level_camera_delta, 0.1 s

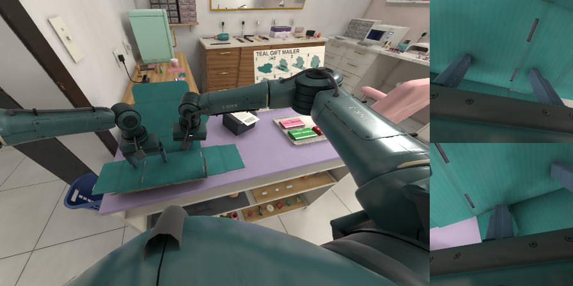R -103 419 386, -17 97 15, -97 -14 -18, 0. L -244 438 327, 0 100 1, -97 0 -24, 96. Base. Head -14 46. Camera 453, 0 72 70, 100 0 0

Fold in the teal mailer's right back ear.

R502464504495500499501 L500509498500501499501 B500500500
